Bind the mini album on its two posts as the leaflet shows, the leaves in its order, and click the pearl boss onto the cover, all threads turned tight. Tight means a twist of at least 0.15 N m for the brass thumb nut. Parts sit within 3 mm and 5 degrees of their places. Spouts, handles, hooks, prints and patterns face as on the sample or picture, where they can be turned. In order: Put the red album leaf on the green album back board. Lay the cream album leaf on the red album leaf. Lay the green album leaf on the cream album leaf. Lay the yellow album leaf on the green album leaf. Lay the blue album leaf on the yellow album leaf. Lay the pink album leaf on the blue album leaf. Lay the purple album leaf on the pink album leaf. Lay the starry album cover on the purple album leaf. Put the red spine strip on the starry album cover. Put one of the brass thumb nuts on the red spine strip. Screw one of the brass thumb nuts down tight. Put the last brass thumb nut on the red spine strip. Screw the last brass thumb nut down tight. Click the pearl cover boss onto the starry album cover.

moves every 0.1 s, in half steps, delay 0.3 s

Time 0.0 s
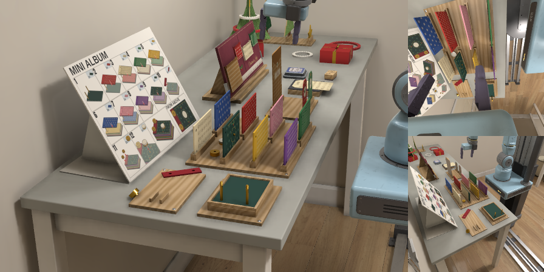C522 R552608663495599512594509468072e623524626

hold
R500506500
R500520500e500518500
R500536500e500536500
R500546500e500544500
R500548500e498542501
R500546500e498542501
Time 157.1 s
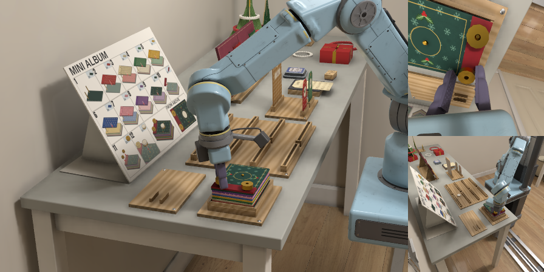C522 R506657567505600503543500410033e570565583

R506500510500398500500
R508500512500398500500
R503500512500400500500e492494531
R500500514499400498500e489496528
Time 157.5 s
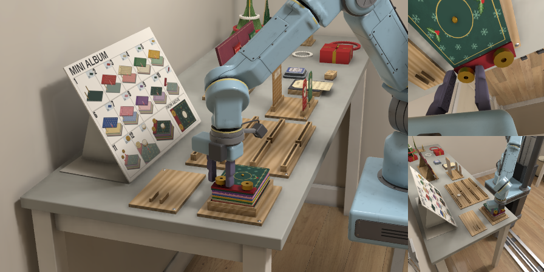C522 R508657569500600501590501457033e571561592

R497500514499398498500
R494500513500398500500
R493500512500398500500
R492500510499398498500
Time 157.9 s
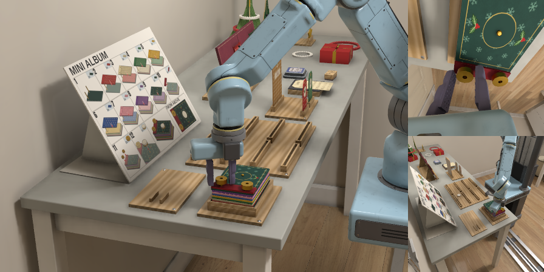C522 R508657572500600501595500532033e568559600

R488500508499398498500
R489500505500400500500
R491500504500418500500
R492500503499440498500e490506511
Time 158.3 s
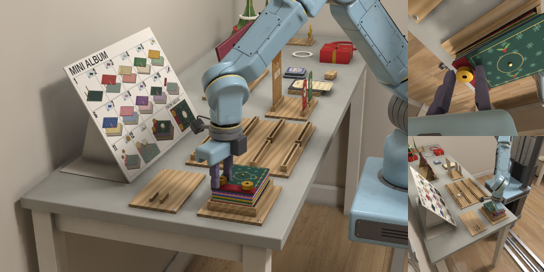C522 R506657574499600501536499593033e564560607

R496500500499468498500e497504502
hold
hold
hold
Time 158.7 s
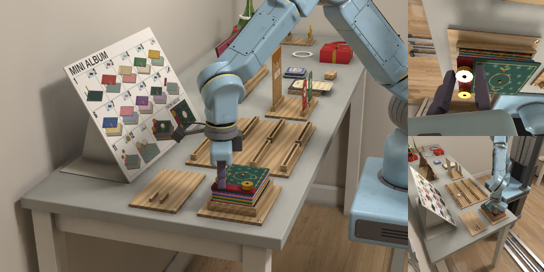C522 R505657574500600501499499600033e562561610

R498500497500500500486
R497500492500504500500
R500500493500524500500
R505500497501548502500
R509500496501576502500
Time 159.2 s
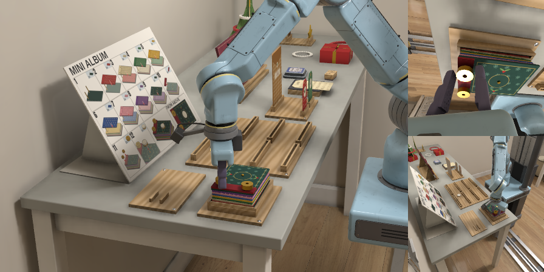C522 R504657573500600501499499600024e562562610

R511500495498600501493
R510500494498606501504
R509500492500610500500
R506500491500610500500
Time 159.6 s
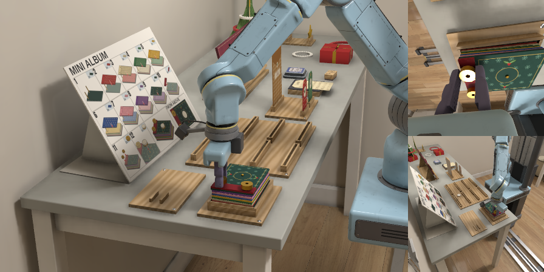C522 R506657573499600501551500586023e565560606

R505500490500612500500e519498459
R502500489500610500500
R500502488500610500500
R497502488500610500500
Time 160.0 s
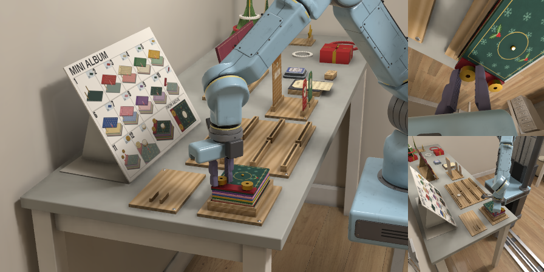C522 R507657571499600500595500530023e568560598

R495502489500610500500
R494502490500608500500
R492502491500610500500e512514456
R491502494500608500500
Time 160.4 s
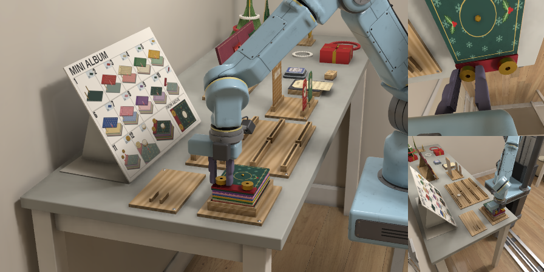C522 R507657568499600500580501440023e571561591

R490502495500608500500
R489502498500610500500
R488502500500608500500
R489502502500608500500e508522457
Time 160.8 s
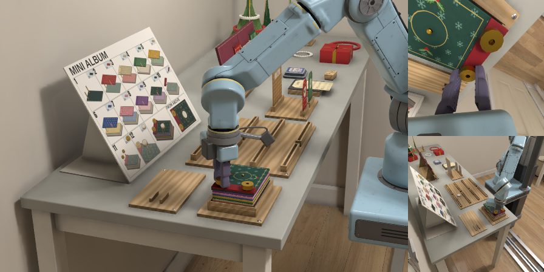C522 R505657567499600500509500400023e573564582

R491502504500610500500e510524456
R492502505500610500500e509526459
R493502507500610500500e507526460
R495502508500610500500e507528460
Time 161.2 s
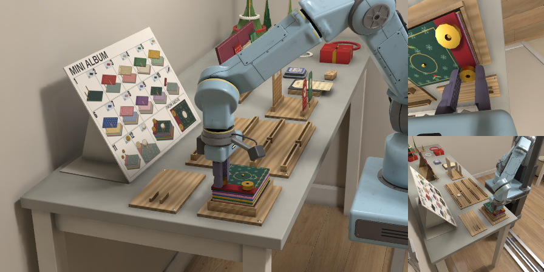C522 R502657568499600501432500427023e575568573

R496502509500610500500e510530460
R499502510498608501500e510532460
R501504509498610501500
R504504507500610500500
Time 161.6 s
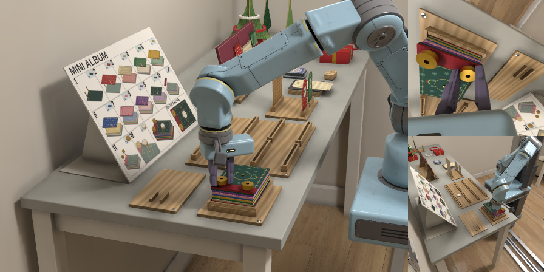C522 R502657570499600501400500491023e577575565

R506504506500610500500
R508504505500610500500
R509504504500610500500
R510504501500610500500e510554456
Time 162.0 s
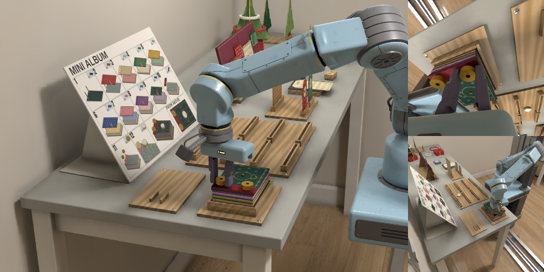C522 R503657572499600501434499575023e580582556

R510504501498604501500e508558457
R508504497498586501500
R505504497500562500500
R501504497500534500500
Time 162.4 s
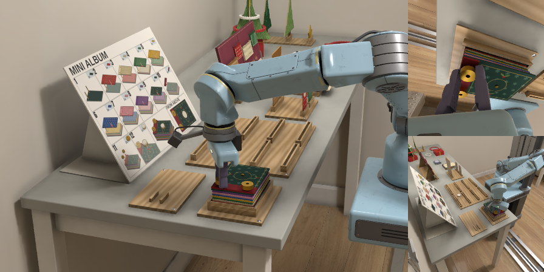C522 R505657573499600500510500599023e582593547

R499504498
R499504498
hold
R499504498500500500510
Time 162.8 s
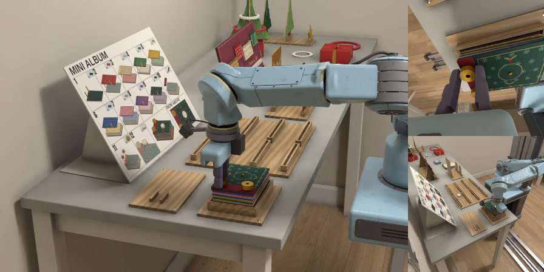C522 R506657573499600501539500592023e583598544

R500504500
R498504501500494500500
R498504504499476498500
R495504503499454498500
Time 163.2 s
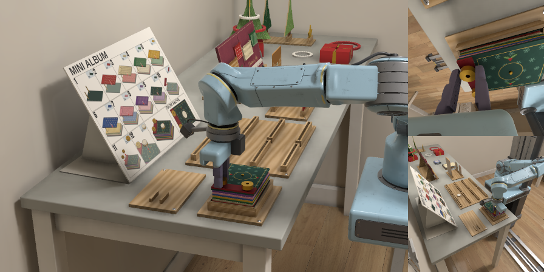C522 R506657573499600501539500592033e583598543

R490502504500426500500
R488502503500404500500
R487500499500396500500
R488498496500396500500
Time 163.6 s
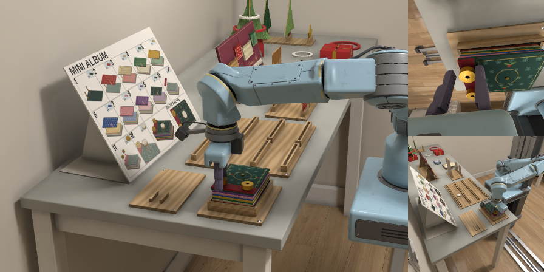C522 R504657573499600501497499600033e582593547

R490500492500396500500
R490500492500396500500
R494500490500394500500
R495498489500394500500e489470535
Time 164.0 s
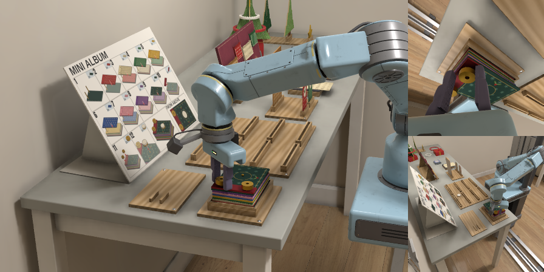C522 R502658573499600501433499575033e579582556

R497498488500396500500
R499500487500396500500
R502500489500398500500
R506500487500396500500
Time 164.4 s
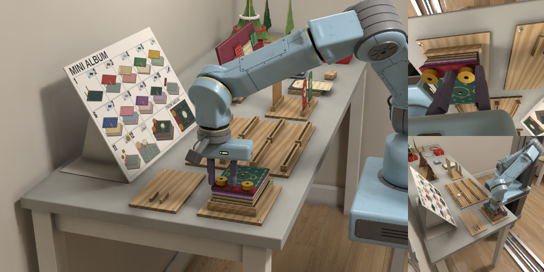C522 R501657570499600500400499493033e577575564

R510500489500396500500
R511500491502396499500
R510500494502398499500e496482531
R511500495500396500500e496484531
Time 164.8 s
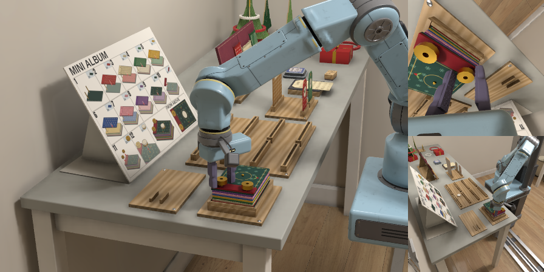C522 R502658567499600500428499430033e575569573

R513500499500396500500e497482533
R513498501500396500500
R514500503500396500500
R513500506500396500500
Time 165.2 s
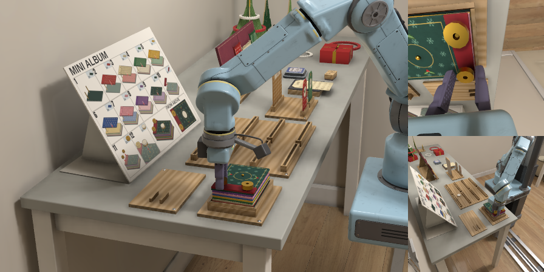C522 R504658566499600501500501400033e573565581

R510500508500396500500
R509500511500396500500
R506500513500394500500e493490533
R504498514500396500500
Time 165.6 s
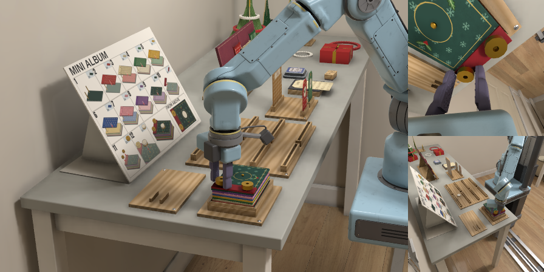C522 R507658568499600500578501437033e572562589

R503500512500396500500
R500500514500394500500
R496500512500396500500
R493500512500396500500
